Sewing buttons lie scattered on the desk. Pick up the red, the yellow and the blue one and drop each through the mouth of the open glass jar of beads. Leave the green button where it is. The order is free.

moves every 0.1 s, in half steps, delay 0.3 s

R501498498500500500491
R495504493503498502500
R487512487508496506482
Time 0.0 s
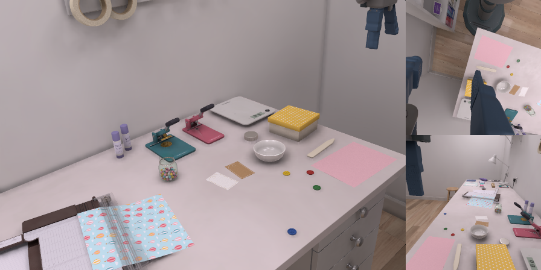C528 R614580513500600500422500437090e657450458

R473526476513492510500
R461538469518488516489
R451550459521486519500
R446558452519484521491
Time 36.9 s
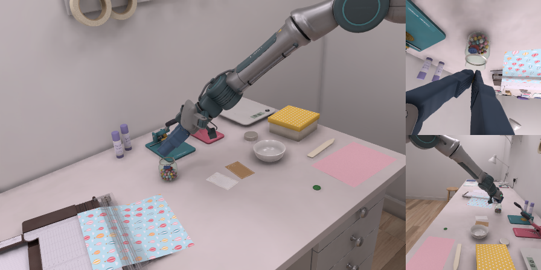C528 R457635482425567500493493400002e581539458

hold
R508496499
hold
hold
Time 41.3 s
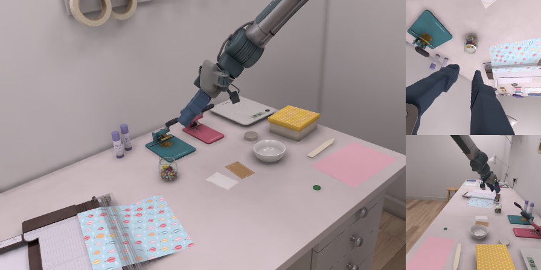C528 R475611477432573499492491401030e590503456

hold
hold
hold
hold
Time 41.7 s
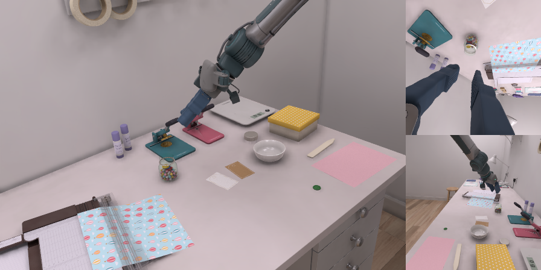C528 R475611477432573499492491401030e590503456

hold
hold
hold
hold
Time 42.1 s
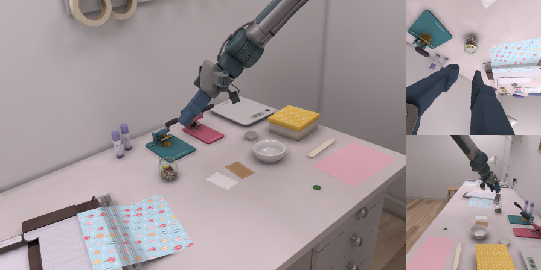C528 R475611477432573499492491401030e590503456

done
